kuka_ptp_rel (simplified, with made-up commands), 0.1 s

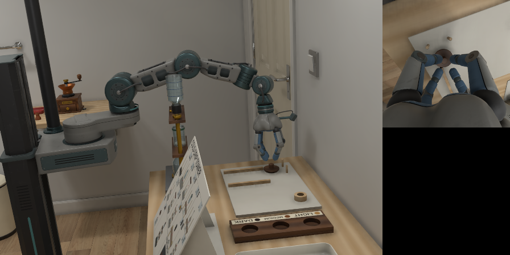R joints -8 21 66 50 21 59 129, 729 -170 72, 1 -19 -98, -94 -34 6, 30, tips 0 -25 158, 24 0 157, 0 24 157, -24 0 157. Torso joints 578. Base. Camera 177 -1686 692, 16 94 -29, 98 -20 -8

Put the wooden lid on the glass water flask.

PTP_REL {A1 -0.23, A2 0.55, A3 0.04, A4 0.37, A5 -0.95, A6 -0.61, A7 0.38}
